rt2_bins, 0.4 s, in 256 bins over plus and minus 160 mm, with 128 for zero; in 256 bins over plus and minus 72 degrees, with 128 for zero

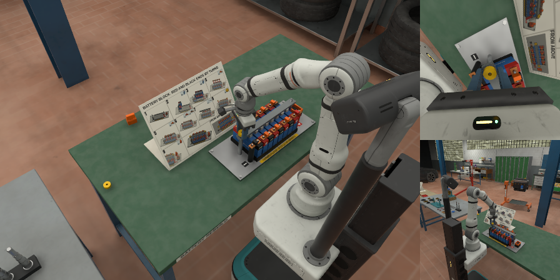R 402 11 148, 0 0 -100, 93 -38 1, 35. Base. Camera -139 691 1117, 47 -44 -76, -69 -72 -1

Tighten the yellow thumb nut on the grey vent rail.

0 128 128 128 128 129 219 174 128 128 128
